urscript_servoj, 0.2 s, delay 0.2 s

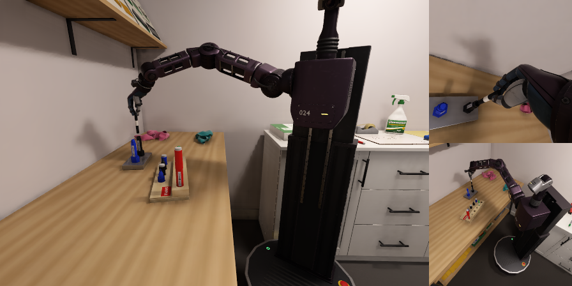R joints -16 116 -22 64 96 -49 68, 348 -706 1028, 0 -1 -100, 11 -99 1, 6, tips 12 29 105, 20 48 106, 5 48 105, -8 34 52, -18 34 47. Torso joints 649. Base. Camera 873 139 1146, -77 -58 -27, -60 80 0
servoj([-0.2763, 2.0312, -0.3898, 1.1181, 1.6693, -0.8636, 1.1793])
rq_move(235)
set_thumb([0.012, 0.029, 0.105])
set_index([0.020, 0.048, 0.106])
set_middle([0.005, 0.048, 0.105])
set_ring([-0.008, 0.034, 0.052])
set_little([-0.018, 0.034, 0.047])
set_torso([0.649])
set_base([0.000, 0.000, 0.0000])

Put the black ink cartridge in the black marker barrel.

servoj([-0.3095, 2.0022, -0.3926, 1.1401, 1.6259, -0.8202, 1.2382])
rq_move(255)
set_thumb([0.014, 0.033, 0.104])
set_index([0.019, 0.044, 0.105])
set_middle([0.005, 0.046, 0.104])
set_little([-0.017, 0.034, 0.047])
